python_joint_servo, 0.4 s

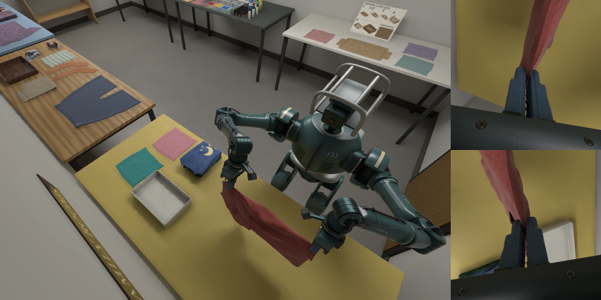R joints 112 39 -80 91 94 -103 -37, 507 -185 359, 29 1 -96, 96 0 29, 5. L joints 110 38 -78 91 93 -104 -35, 505 177 356, 29 0 -96, -96 -1 -29, 4. Torso joints 363. Base. Camera 830 83 1125, -46 -41 -78, -65 76 -2
right.servo_j([1.951, 0.677, -1.390, 1.589, 1.648, -1.797, -0.642])
right.gripper.move(0.005)
left.servo_j([1.926, 0.655, -1.362, 1.597, 1.627, -1.819, -0.605])
left.gripper.move(0.004)
torso.move(0.363)
base.move(0.000, 0.000, 0.000)

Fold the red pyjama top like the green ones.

right.servo_j([1.932, 0.684, -1.394, 1.581, 1.657, -1.802, -0.654])
right.gripper.move(0.006)
left.servo_j([1.906, 0.658, -1.369, 1.592, 1.626, -1.820, -0.615])
left.gripper.move(0.001)
